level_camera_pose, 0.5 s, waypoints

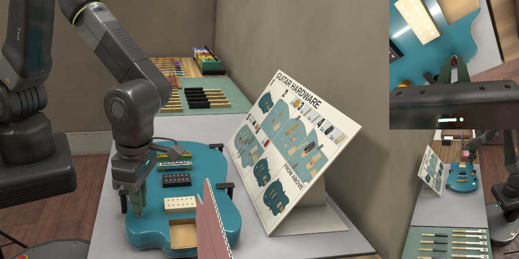R -107 420 507, 0 100 0, -25 0 -97, 11. Camera 1303, 1 43 90, 100 -2 0
R473605377500600500475500403011

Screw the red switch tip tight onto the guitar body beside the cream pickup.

R473605377500600500472500404021
